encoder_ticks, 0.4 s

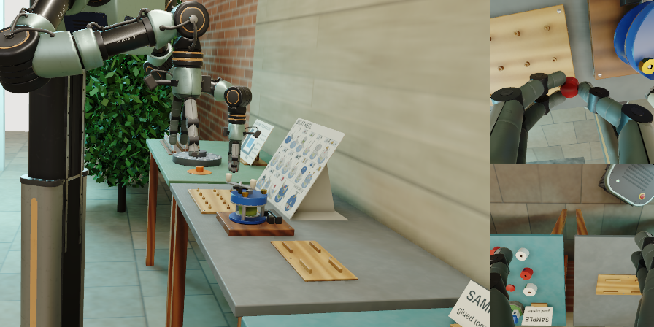R joints 0 54 125 58 -109 -91, 384 -370 350, 3 0 -100, -50 87 -1, 126, tips 0 -75 146, 12 74 147, -12 74 147. L joints -27 49 113 43 -79 122, 303 409 164, 0 0 -100, 25 -97 0, 11, tips 0 14 145, 12 -15 147, -12 -14 146. Torso joints 931. Base. Camera 739 -1454 519, -21 96 -18, 97 22 7
2051,2660,3470,2713,812,1014,126,0,-75,146,12,74,147,-12,74,147,1746,2604,3332,2538,1147,3436,11,0,14,145,12,-15,147,-12,-14,146,931,0,0,2048

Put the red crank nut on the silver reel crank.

2051,2660,3469,2714,813,1014,126,0,-75,146,12,74,147,-12,74,147,1886,2299,3394,2295,888,3379,0,0,8,143,12,-9,145,-12,-11,145,931,0,0,2048
